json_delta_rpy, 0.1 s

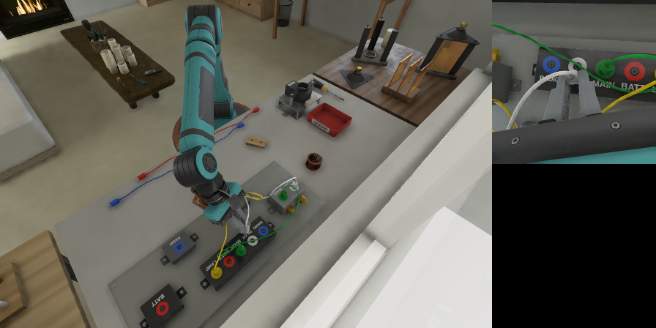R 747 -542 895, 56 11 -82, 19 -98 0, 13. Camera 952 -745 1533, -43 45 -78, 74 67 -1

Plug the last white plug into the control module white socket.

{"arm": {"position": {"x": 1.0, "y": 0.7, "z": -5.8}, "grip": 0.00}}
